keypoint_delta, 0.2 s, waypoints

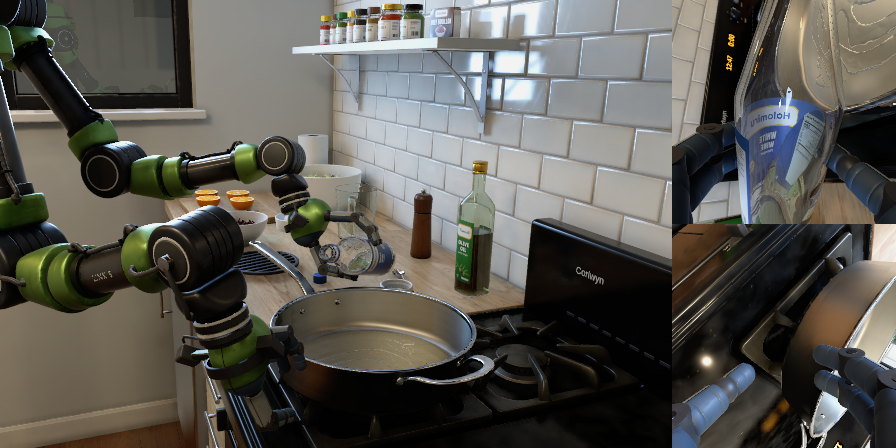R -55 389 683, 40 71 58, 2 -64 77, 47, tips 0 -32 145, 12 31 146, -12 32 146. L 49 329 1033, 81 45 -36, -50 86 -5, 56, tips 0 36 145, 12 -36 146, -12 -37 146. Camera 485, 0 25 97, 100 -1 0

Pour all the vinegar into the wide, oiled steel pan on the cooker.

R504500506500503496500497503t500500500m500500500 L500499500507487501492512500t500468490i500526494m500527494
